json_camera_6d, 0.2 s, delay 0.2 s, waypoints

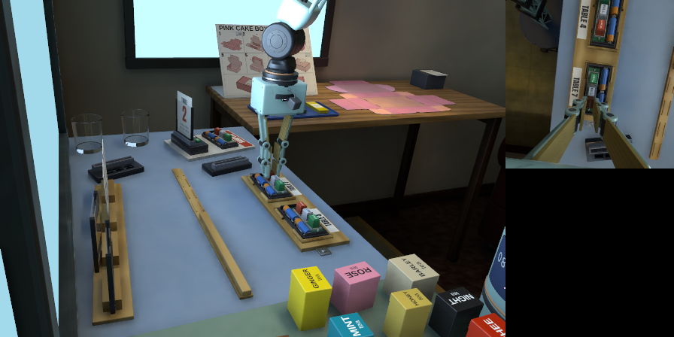R 50 -2 1195, -7 91 41, -93 9 -36, 15. Base. Camera 1402, 7 -91 -41
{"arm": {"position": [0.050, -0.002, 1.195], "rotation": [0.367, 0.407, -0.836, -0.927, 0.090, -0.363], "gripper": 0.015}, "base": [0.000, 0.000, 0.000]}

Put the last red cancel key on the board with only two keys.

{"arm": {"position": [0.050, -0.002, 1.195], "rotation": [0.367, 0.407, -0.836, -0.927, 0.090, -0.363], "gripper": 0.024}, "base": [0.000, 0.001, 0.000]}
